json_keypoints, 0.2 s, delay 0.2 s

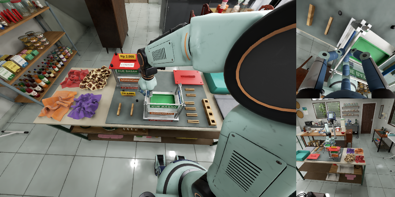R 390 238 1025, 1 4 -100, 0 -100 -4, 0, tips 0 -9 146, 5 4 145, -5 4 145. Base. Camera 43 213 1507, 55 3 -84, 5 -100 0
{"arm": {"points": [388.3, 232.7, 1144.7, 389.8, 248.0, 1025.3, 389.9, 228.0, 1024.4], "thumb": [0.0, -9.4, 145.6], "index": [5.3, 4.2, 144.9], "middle": [-4.8, 4.2, 145.4]}, "base": [0.0, 0.0, 0.000]}

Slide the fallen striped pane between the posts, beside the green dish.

{"arm": {"points": [388.3, 233.5, 1143.9, 389.9, 247.9, 1024.4, 390.0, 227.9, 1023.6], "thumb": [0.0, -4.5, 142.6], "index": [-0.7, 0.2, 140.9], "middle": [2.2, 0.2, 141.4]}, "base": [-0.1, 0.1, 0.000]}
